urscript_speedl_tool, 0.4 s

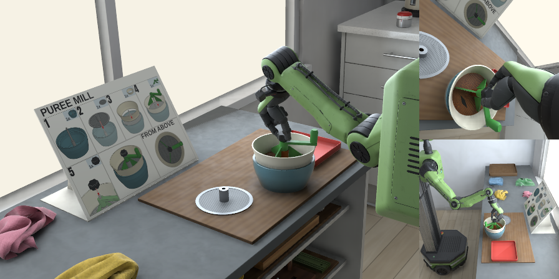R 158 617 1439, 39 92 -3, -49 24 84, 15, tips 17 26 124, 15 67 125, 7 44 65, -10 42 57. Base. Camera 764, -2 40 92, 100 5 0

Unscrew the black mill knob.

speedl(in_tool([0.005, -0.003, 0.000, -0.47, -0.87, -0.92]), a=5)
rq_move(255)
set_thumb([0.000, 0.000, 0.000])
set_index([0.000, 0.000, 0.000])
set_middle([0.000, 0.003, -0.004])
set_ring([0.000, 0.002, -0.001])
set_base([0.000, 0.000, 0.000])
